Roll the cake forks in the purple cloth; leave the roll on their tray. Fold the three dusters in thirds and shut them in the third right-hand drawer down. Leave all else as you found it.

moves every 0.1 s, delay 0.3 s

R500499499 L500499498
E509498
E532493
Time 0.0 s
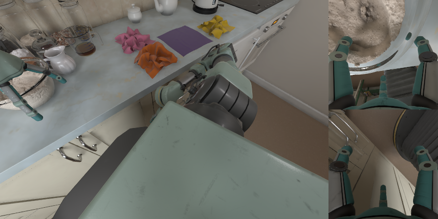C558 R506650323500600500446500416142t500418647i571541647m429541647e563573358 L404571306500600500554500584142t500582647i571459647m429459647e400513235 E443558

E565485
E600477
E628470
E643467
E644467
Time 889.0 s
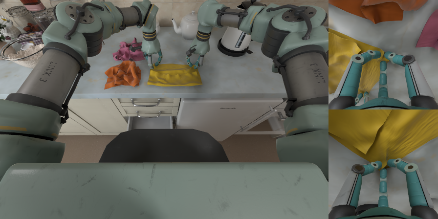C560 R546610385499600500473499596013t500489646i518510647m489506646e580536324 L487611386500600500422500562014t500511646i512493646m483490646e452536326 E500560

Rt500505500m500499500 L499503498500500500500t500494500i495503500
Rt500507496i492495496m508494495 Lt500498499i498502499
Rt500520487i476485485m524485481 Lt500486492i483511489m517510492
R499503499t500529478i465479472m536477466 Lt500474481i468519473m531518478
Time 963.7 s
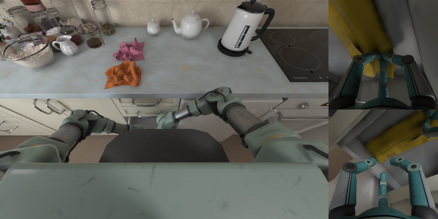C560 R505697320500599514454488588037t500473647i523513647m477514647e559593313 L463720319500598520501520402007t500509645i511493647m489493647e421607295 E500560

L499502498498500501500t500538504i513493500m487493500
L499502500497501501500t500548501i519489500m481489500
L499502501t500552498i523487500m477487500
L499503500t500550495i524486500m476486500
L498504500499500501500t500542495i520488500m478487500
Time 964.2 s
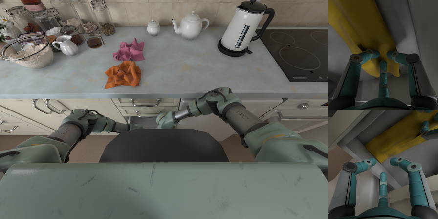C560 R505697320500599514454487588037t500473647i523513647m477514647e559593313 L463719320500598518501518402045t500534645i525486647m475486647e421606297 E500560

L499503499t500530496m482488499
L499501501t500515498m492495499
L500500502t500501502m499499500
L500500503t500493504m502501500
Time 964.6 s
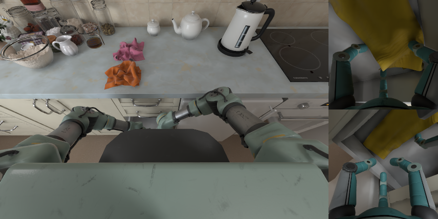C560 R505697320500599514454488588037t500473647i523513647m477514647e559593313 L463719320499599514500514401112t500580640i547473647m450471647e423604298 E500560

L500500503501500500500t500488505
L500501504t500482505
L499501505t500479505
L499501506502500500500t500478503
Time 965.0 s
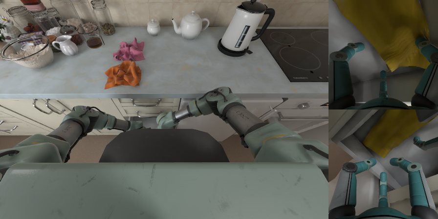C560 R505697320500599514454487588037t500473647i523513647m477514647e559593313 L463719321499599514500514401112t500579642i548472647m451471646e423604299 E500560

L499501506t500478502
L499501506502500500500t500482501
L500500505t500493501i499501500m502501500
L500499505t500491500i481511498m520512498
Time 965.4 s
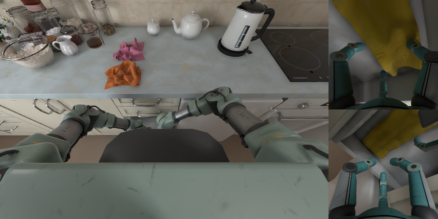C560 R505697320500599514454488588037t500473647i523513647m477514647e559593313 L462718322499599513500513401098t500558646i548472647m451471646e423604299 E500560

L500500505t500482497i467520492m534520492
L500500505501500500500t500479496i468519491m532519491
L501499504t500484497i482511495m518511495
L501498503t500504502i513492505m487493505
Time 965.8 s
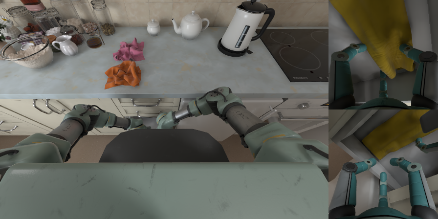C560 R505697320500599514454488588037t500473647i523513647m477514647e559593313 L462718324499599513501513401062t500543646i532481645m468481645e424603299 E500560

L501499504t500517503i525485507m475485507
L500500504500500500500t500525503i530482505m470482506
L501501504t500519501m480488502
L500502502499500500500t500516500
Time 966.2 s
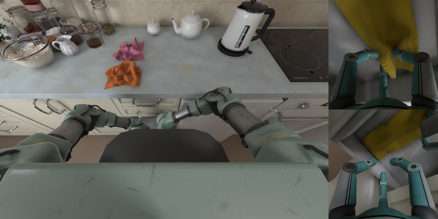C560 R505697320500599514454488588037t500473647i523513647m477514647e559593313 L462719325499599514501514401062t500540646i533481646m467481646e425604300 E500560

L500502502t500513500
L499501502t500511500i502499500
L499501502t500509500
L500501501
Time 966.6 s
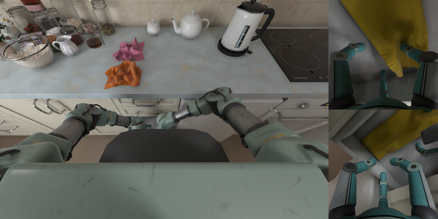C560 R505697320500599514454488588037t500473647i523513647m477514647e559593313 L463718327499599512501512401095t500556646i548472647m452472647e426603301 E500560

L500501500500500500500t500503500
L500501499t500501501
L500501499t500499501
hold
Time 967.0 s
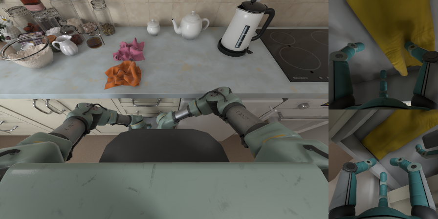C560 R505697320500599514454488588037t500473647i523513647m477514647e559593313 L463718328499599512501512401099t500561646i548472647m452472647e427603301 E500560

Lt500498500
Lt500497500
Lt500496500
Lt500495500
L500498499500500500500t500491500i495503500m505503500
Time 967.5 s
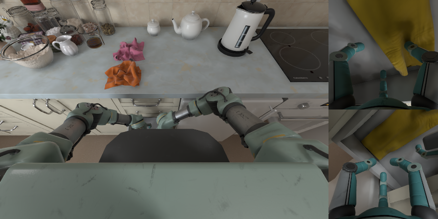C560 R505697320500599514454488588037t500473647i523513647m477514647e559593313 L462718328499599511501511401098t500559646i548472647m452472647e427603301 E500560

L500497499500501500500t500486501i490506500m510506500
L499495499i490506500
L499491497499502500500t500493500i490506500m510506500
L499487497498502500500t500489500i490506500m510506500
L499485497497503500500t500488500i489506500m511506500
L498486497497503500500t500488500i495503500m505503500
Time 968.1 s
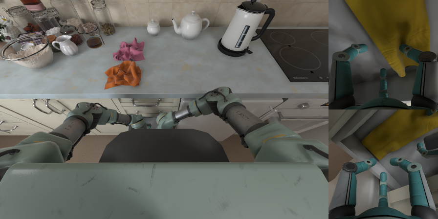C560 R505697320500599514454488588037t500473647i523513647m477514647e559593313 L462718328500599510500510401076t500546647i539477647m460477647e426602301 E500560

L497487495497505500500i495503500m505503500
L497489494497506500500t500493498i492505497m509505497
L495492491496508500500t500499500i498501500m502501500
L494494490495508500500
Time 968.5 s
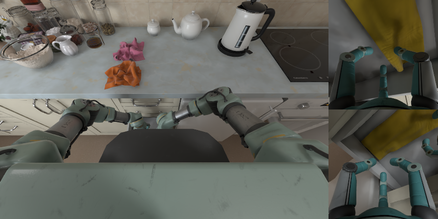C560 R505697320500599514454488588037t500473647i523513647m477514647e559593313 L462713327500600507496507400051t500532647i529483647m470483647e423598304 E500560

L493495489495509500500i502499501m498499501
L493495489495509500500
L493495488495510500500
L493495489495510500500
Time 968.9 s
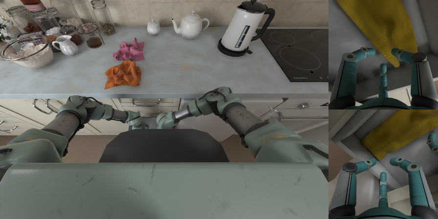C560 R505697320500599514454488588037t500473647i523513647m477514647e559593313 L460711324501600501486502401046t500531647i527485647m473485647e421595305 E500560

L493496489495510499500
L493496489495510499500
L493496488495510500500
L494495489496509500500
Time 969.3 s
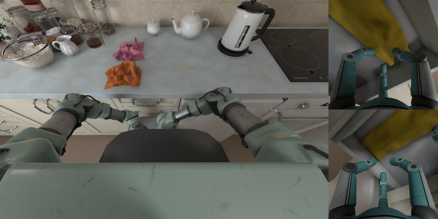C560 R505697320500599514454488588037t500473647i523513647m477514647e559593313 L457710320501600495474496403046t500531647i527485647m473485647e420593306 E500560

L495495491497507500500
L496496493498505500500
L498498495498503500500
hold
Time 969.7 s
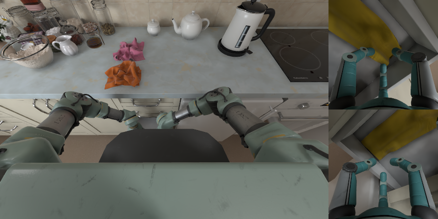C560 R505697320500599514454488588037t500473647i523513647m477514647e559593313 L455709317501600491465491407046t500531647i527485647m473485647e418592306 E500560

hold
hold
L501500496
L500501493
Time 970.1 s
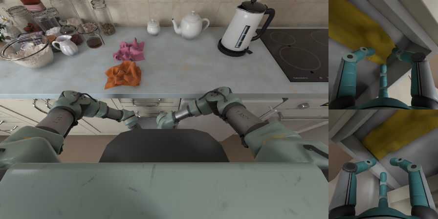C560 R505697320500599514454488588037t500473647i523513647m477514647e559593313 L454709316501599489461490408046t500531647i527485647m473485647e418591306 E500560

L500503490
L499504490500500501500
L500506492
L500507496
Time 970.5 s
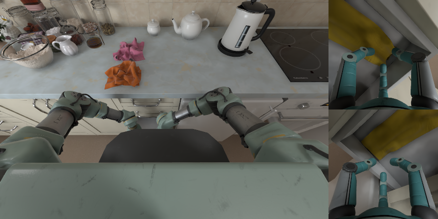C560 R505697320500599514454488588037t500473647i523513647m477514647e559593313 L454709314501599488461489408046t500531647i527485647m473485647e418592306 E500560

L500506501
L501505504
L501503507501500500500
L501502509
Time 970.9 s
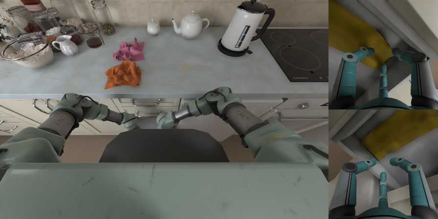C560 R505697320500599514454488588037t500473647i523513647m477514647e559593313 L454712313500599488461489408046t500531647i527485647m473485647e419594305 E500560

L501501510
L501501510501500500500
L501502509502500500500
L500504509
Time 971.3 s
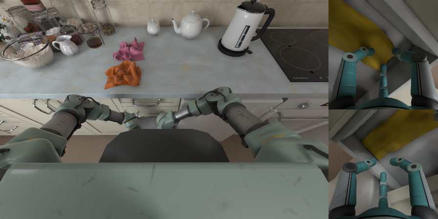C560 R505697320500599514454488588037t500473647i523513647m477514647e559593313 L454714315500599489462490408046t500531647i527485647m473485647e421595305 E500560

L501504508503500500500
L501504508
L501504508502500500500
L501504508502500500500
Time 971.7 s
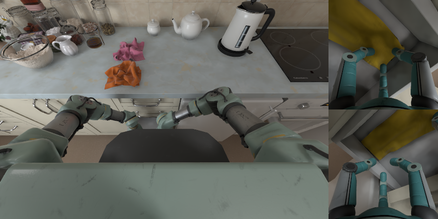C560 R505697320500599514454488588037t500473647i523513647m477514647e559593313 L454715319500600491461492408046t500531647i527485647m473485647e423597304 E500560

L501503508
L501501507
L501497506
L501492503501500500500
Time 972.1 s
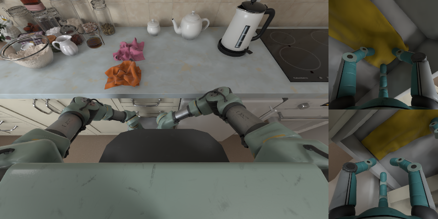C560 R505697320500599514454488588037t500473647i523513647m477514647e559593313 L454717323500600493461494408046t500531647i527485647m473485647e424598304 E500560

L500488502
L499488501502500500500
L500491501
L501495499
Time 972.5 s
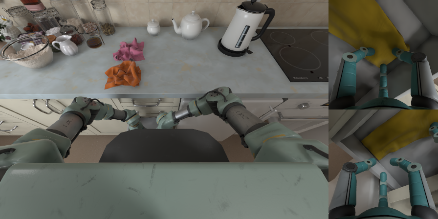C560 R505697320500599514454488588037t500473647i523513647m477514647e559593313 L454715324500600494461495408046t500531647i527485647m473485647e424597305 E500560

hold
hold
hold
R499504498499504500500t500505500i495497500m504497500 L500498496500496501500t500495500i496502500m504502500
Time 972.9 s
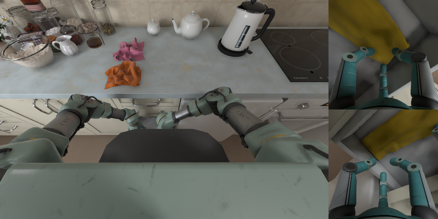C560 R505697320500599514454488588037t500473647i523513647m477514647e559593313 L454714324500600495461496408046t500531647i527485647m473485647e423596305 E500560

R498509497498508500500t500513500i489493500m511494500 L500497494501492501500t500487500i490506500m511506500
R497513496497512501500t500513500i489493500m511494500 L500497491501489501500t500487500i490506500m511506500
R497514495496513501500t500504498i494497497m506497497 L500497491502489500500t500487500i489506500m511507500e491503494
R496514495496513501500t500515493i480489489m519489489 L500497490501489500500t500494500m505503500e489505492
R496514495496513501500t500504499i495497498m505497498 L500497490502489500500t500495500m505503500e489506491
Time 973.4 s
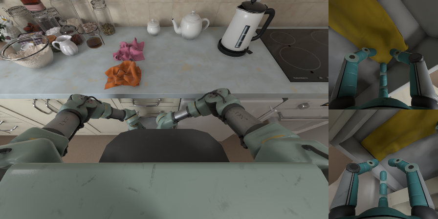C560 R504699319501599512461489591018t500484647i515508648m485509647e557595311 L454714323500600496468496405027t500521647i520489647m481489647e422595305 E500560

R496513496497513501500t500514494i484491490m515491491 L500497490501489501500t500496498i496502498m505503498e491504493
R497513496497513501500t500514492i482490487m517490488 L500497490502489501500t500488494i487507492m514508492
R497513495497513501500t500497502i504503503m496503503 L501497490501489501500t500496498i495503498m505503497
R497513495496513501500t500497502i502502502m497502503 L501497490502489500500t500493497i491506495m509505495
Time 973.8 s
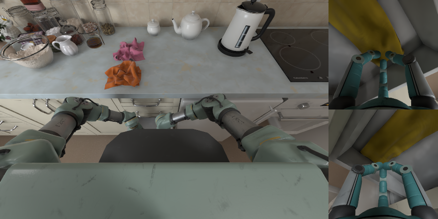C560 R503705318501600507476494597000t500491644i506503643m493503643e555599308 L454713320500600497481498402011t500513647i512493646m488493647e418597302 E500560

R497513495496513501500t500498501i502501501m498502502 L500497491501489500500t500500501i500501500m501501500
R497513496497512501500t500498501i504502502m497502502 L500498491501489500500t500501501i501499501m499500501
R498513494498508501500i503502502m498501502 L500501491t500504502i504498503m496498503
R499511494 L500505491
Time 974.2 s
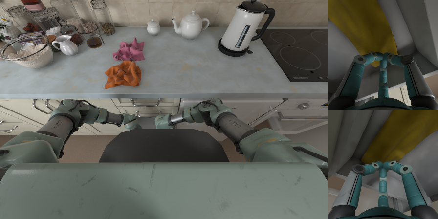C560 R501710316501600501493499600003t500490645i508504645m491505645e552603305 L454712317500600499496499400000t500508645i507496644m493496644e415597301 E500560

R500510493 L500508492i502499502
R501509494 L501509493
R501508495 L501509495
R501508497 L501508497
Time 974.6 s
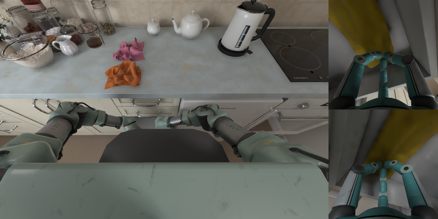C560 R501715315500600500499500600008t500488646i510506647m489506647e550607302 L454715314500600499501499400007t500512647i510494647m490495647e415599299 E500560

R501507499 L501508499
R501507499 L501507499
R501504499
R500502499
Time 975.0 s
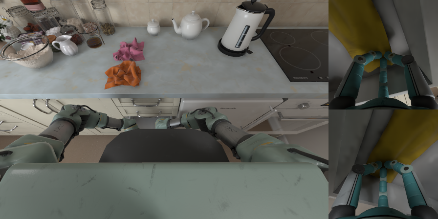C560 R501718314500600500499500600008t500488646i510506647m489506647e549609299 L454718313500600499501499400008t500512647i511494647m490494647e416602298 E500560

hold
hold
hold
R501498505502500500500 L500499505502500500500
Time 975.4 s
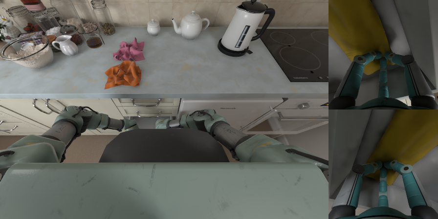C560 R501719314500600500499500600008t500488646i510506647m489506647e548610298 L454719313500600499501499400008t500512647i511494647m490494647e417603297 E500560

R501498510503500500500 L500498510504500500500
R501498515505501500500 L500498515506499500500
R501498515505501500500 L500498515506499500500
R501498515505500500500 L500499516506500500500
R501497516505500500500 L501499515505500500500
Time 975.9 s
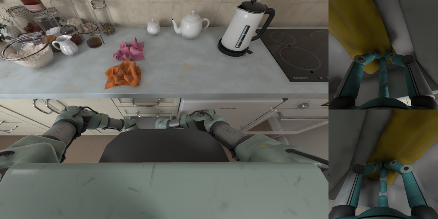C560 R501719317500600503499497600008t500488646i510506647m489506647e547610298 L454719316500600503501503400008t500512647i511494647m490494647e417603297 E500560

R501497516505500501500e494497502 L501498516505500500500
R500497516506500501500 L501498516505500500500
R501498516506500500500 L501498516506500500500
R500498515506500500500 L501498516506500501500
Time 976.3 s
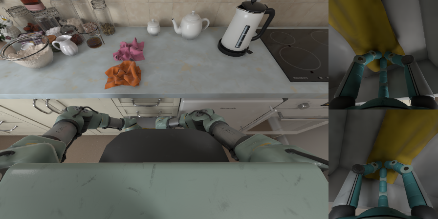C560 R501719323500600510499490600008t500488646i510506647m489506647e546609298 L454719323500600510501510400008t500512647i511494647m490494647e418603297 E500560

R501499515506500500500 L500498516506500501500
R501498516506500500500 L501498517506500500500
R501498517506500500500 L500498517506500500500
R501498517506500500500 L501498516506500500500
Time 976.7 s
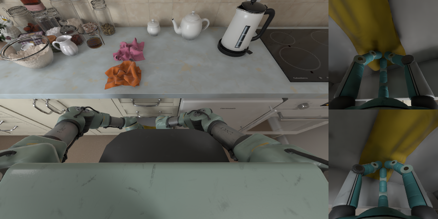C560 R501719329500599517499483599008t500488646i510506647m489506647e544609298 L454719329499599517501517401008t500512647i511494647m490494647e420604297 E500560

R500498516506500500500 L500497516506500500500
R500497515505500501500 L500497515506500500500
R500491510504500500500 L500492510
R501486504 L501486504
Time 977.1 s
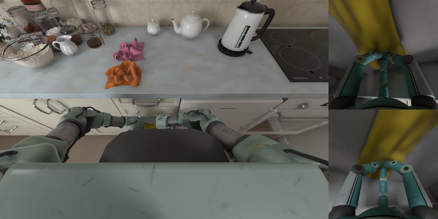C560 R501719335500597522499478597008t500488646i510506647m489506647e542609298 L454719334500597522501522403008t500512647i511494647m490494647e421604297 E500560

R501481499 L501481500
R502481497 L500481497
R501486497e509491511 L501487497
Re503494506
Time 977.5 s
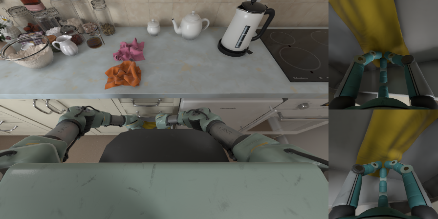C560 R501715338500597526499474597008t500488646i510506647m489506647e544607300 L454715337500597526501526403008t500512647i511494647m490494647e419602298 E500560

hold
L500498499
hold
R501497498t500495500i504502500m497502499 L500496498t500504500i503498500m497498500
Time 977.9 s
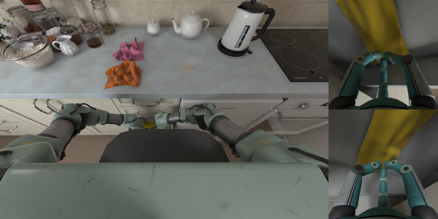C560 R501712337500597526499474597008t500488646i510506647m489506647e546605303 L454712337500597526501526403008t500512647i511494647m490494647e417600299 E500560

R501487491498500501500t500487500i511506500m489507499 L501487491499500500500t500512500i510494500m489493500
R502475484497500501500m490506500 L501475484497500500500t500512500i510494500
R502467479496500500500 L501466479496500500500
R502464477496500500500 L500464478495500501500
R502464477495500500500e517478517 L501464477495501501500
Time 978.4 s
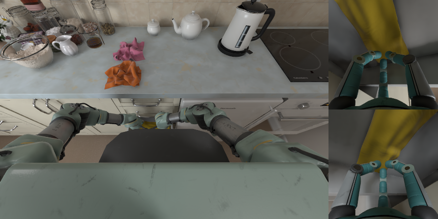C560 R501709335500597524499476597026t500478646i518510646m482510646e550603305 L454709334500597525501525403025t500521647i517490647m482490647e414598299 E500560

R502463478495500500500 L501463477495501500500
R503455482495500500500 L500455481495500500500
R503447485495499500500 L499446486496500500500
R504439489496498500500 L499438490496500500500
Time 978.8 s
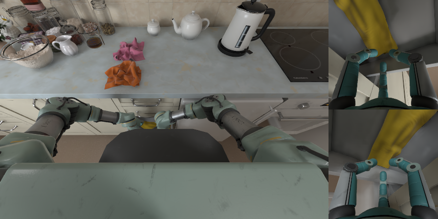C560 R501697327499598519499481598032t500475646i521512647m479512647e557595311 L454697327500598519500519402033t500524647i521488647m479488647e407590301 E500560

R504437490496498499500e513455522 L499437489496500500500
R505436490496498499500e510452521 L498437489495500500500
R505437490496498499500 L499437490496500500500
R506438493496496499500 L498437494497499500500
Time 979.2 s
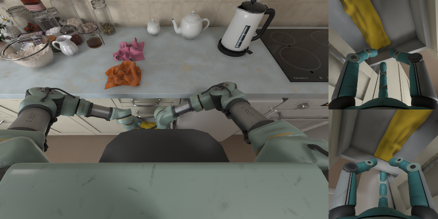C560 R502680323499599515498485599032t500475646i521512647m479512647e563583318 L454680323500599515501515401033t500524647i521488647m479488647e399576304 E500560

R507438497497494499500 L498438498497498500500
R508438500498492499500 L497438500498497501500
R508438501498491499500 L497439501498497500500
R508439500498491499500 L496439501498497500500
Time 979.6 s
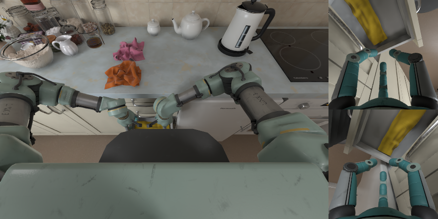C560 R504659320500599511494489599032t500475646i521512647m479512647e566566324 L453658320500599511501511401033t500524647i521488647m479488647e393561304 E500560

R507439500498491499500 L496439501498497500500
R507439500498492499500 L497438501498497500500
R508439500498492499500 L497438501498497500500
R508439500498492499500 L497439501498497500500
